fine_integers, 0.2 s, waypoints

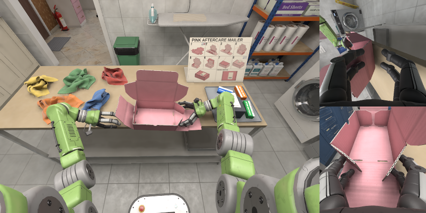R 554 -149 850, -1 88 -47, 100 1 0, 124, tips 18 -71 146, 18 69 146, -18 52 146, -18 -56 146. L 504 204 889, 9 -84 -54, 18 54 -82, 39, tips 19 28 147, 18 -27 146, -18 -27 147, -18 28 146. Base. Head -3 52. Camera 107 -4 1508, 62 -3 -78, -6 -100 0
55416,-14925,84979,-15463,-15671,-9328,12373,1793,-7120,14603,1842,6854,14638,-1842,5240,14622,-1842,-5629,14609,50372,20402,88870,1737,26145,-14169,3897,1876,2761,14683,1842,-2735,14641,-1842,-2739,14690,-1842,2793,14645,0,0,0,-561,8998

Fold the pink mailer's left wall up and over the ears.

55314,-14807,84499,-15454,-15730,-9243,10867,1823,-6889,14666,1842,6617,14717,-1842,5227,14719,-1842,-5367,14650,52993,18806,90031,1934,26568,-13962,3906,1875,2779,14687,1842,-2766,14648,-1842,-2883,14725,-1842,2821,14651,-1,4,-2,-560,8998
